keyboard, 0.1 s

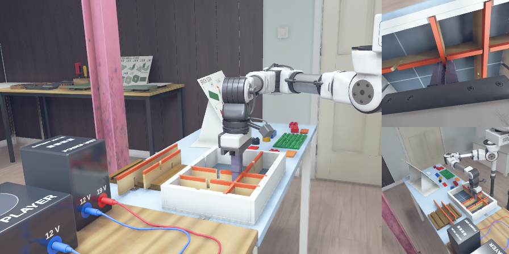R 106 336 838, 0 100 0, -43 0 -90, 5. Base. Camera 385, -1 23 97, 100 4 0

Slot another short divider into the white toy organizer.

> f1 x5
